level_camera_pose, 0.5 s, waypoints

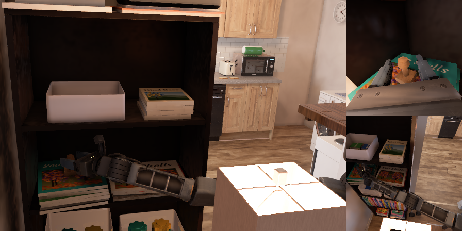R -332 531 1123, -83 11 54, 54 -2 84, 60. Camera 659, 1 30 95, 100 -5 0
R417633531417511554554498584060

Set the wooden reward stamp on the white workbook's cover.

R416633532416512553553498585060
